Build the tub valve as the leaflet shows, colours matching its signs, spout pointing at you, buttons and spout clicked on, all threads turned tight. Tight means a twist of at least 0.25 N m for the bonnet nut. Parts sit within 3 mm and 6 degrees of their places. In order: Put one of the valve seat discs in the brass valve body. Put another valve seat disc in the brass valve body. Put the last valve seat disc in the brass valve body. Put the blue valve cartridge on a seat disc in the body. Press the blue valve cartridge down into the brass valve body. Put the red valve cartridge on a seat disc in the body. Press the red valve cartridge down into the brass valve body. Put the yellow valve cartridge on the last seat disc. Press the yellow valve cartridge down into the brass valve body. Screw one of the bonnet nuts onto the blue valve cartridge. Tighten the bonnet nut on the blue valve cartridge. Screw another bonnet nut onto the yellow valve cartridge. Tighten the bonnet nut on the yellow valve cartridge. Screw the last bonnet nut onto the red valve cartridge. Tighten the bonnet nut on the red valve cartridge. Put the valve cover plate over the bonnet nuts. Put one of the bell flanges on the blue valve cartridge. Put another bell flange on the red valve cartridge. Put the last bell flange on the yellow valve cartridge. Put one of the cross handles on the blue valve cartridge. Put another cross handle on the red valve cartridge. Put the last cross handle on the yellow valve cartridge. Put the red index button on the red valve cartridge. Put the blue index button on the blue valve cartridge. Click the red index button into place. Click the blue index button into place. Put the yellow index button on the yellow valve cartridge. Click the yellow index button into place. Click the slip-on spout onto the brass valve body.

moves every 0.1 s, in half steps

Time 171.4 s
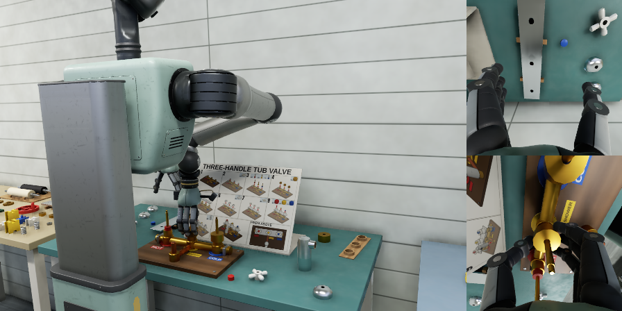C510 R459620566499600495469495405038t500475644i523523646m500531647r477519645e525518559 L427606644500600501415499553126t500576645i523427646m500426647r477425647e363508621

R507498496500608500500t500511497e518500490
R506498495502610499500r500500499e519518486
R506498495502610499500t500510497m500488497e522524483
R506498495500610500500t500509497e512502492
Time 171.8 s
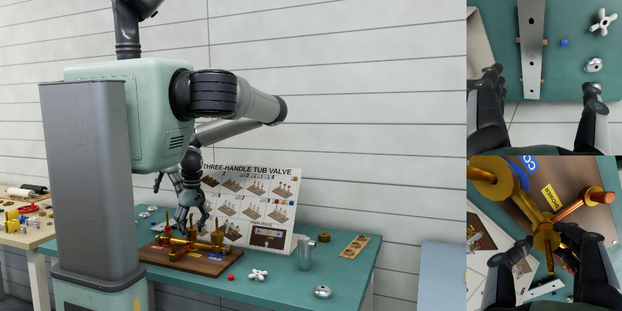C510 R460620566496600498410496457039t500475645i523523646m500532647r477519645e529521557 L427606644500600501415499553126t500576645i523427646m500426647r477425647e363508621

R503498495500608500500t500509498m500486497e506496498
R503498495502610499500i500497499m500485497r500499500
R503498495502608499500t500510497i500496499e503496500
R502500496500610500500t500509497i500497499e495492504
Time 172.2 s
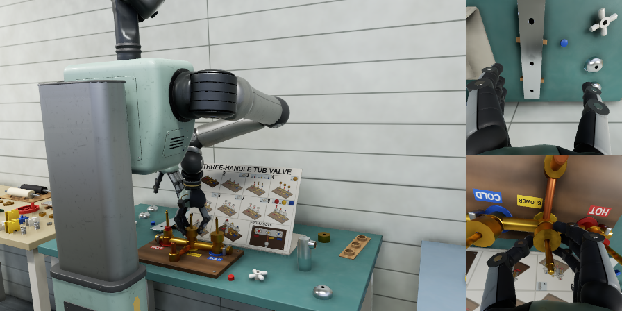C510 R461620565497600502407496535039t500475645i523523646m500532647r477519645e530521556 L427606644500600501415499553126t500576645i523427646m500426647r477425647e363508621

R500500494500612500500t500507498i500498500m500489498e494494505
R500498494502610499500t500503500i500499500m500496500e492498507
R502498496502594499500t500499500i500501500m500501500r500501500e484486512
R502500499500520500500
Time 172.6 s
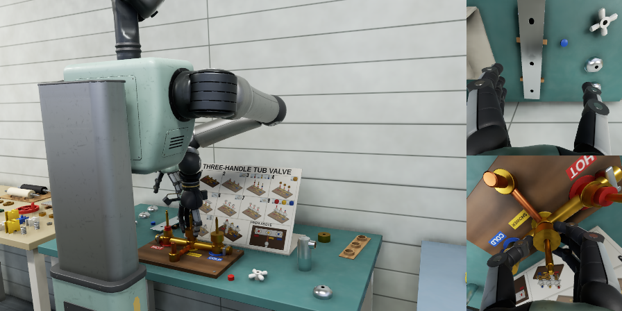C510 R460620564499600505459495591040t500474645i523524646m500532648r477519645e527519558 L427606644500600501415499553126t500576645i523427646m500426647r477425647e363508621

R504500502500442500500i500501500m500501500r500502500e501472504
R504498502500404500500t500500499i500501500m500501500r500502500e507482499
R501498502500396500500t500498500i500503500m500503500r500504500
R500500500498396501500t500492500i500507500m500506500r500510501
